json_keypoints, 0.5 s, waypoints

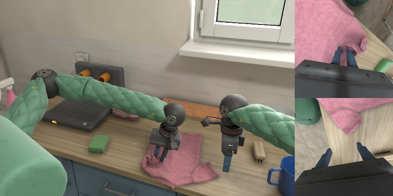R 657 -309 107, 0 0 -100, 98 17 0, 79. L 664 -55 27, -8 24 -97, -33 91 26, 18. Camera -114 -372 744, 80 37 -47, 41 -91 -2
{"right": {"points": [656.5, -309.2, 227.1, 608.2, -317.5, 107.0, 705.2, -300.3, 107.2]}, "left": {"points": [674.4, -84.2, 142.6, 658.0, -38.0, 31.5, 670.5, -72.3, 21.8]}}

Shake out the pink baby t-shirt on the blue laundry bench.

{"right": {"points": [656.5, -309.4, 227.0, 608.2, -317.8, 106.9, 705.2, -300.5, 107.1]}, "left": {"points": [675.4, -82.9, 141.9, 658.7, -36.7, 30.8, 671.2, -71.0, 21.1]}}
